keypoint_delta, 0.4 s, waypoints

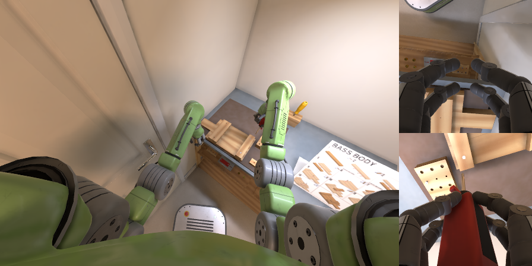R 350 579 453, 17 97 19, -60 -5 80, 11, tips 19 -12 144, 18 16 145, -18 26 146, -18 -22 145. L -24 675 390, 0 100 -1, -83 1 56, 13, tips 18 14 146, 18 -15 146, -18 -15 146, -18 15 146. Base. Camera 793, 0 84 55, 100 0 0

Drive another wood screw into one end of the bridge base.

R573514457496499509510501491t496524485i506460474m506456476r506544474 L501500499495500504503500499t500501501i500500501m500500501r500500501 B500500500
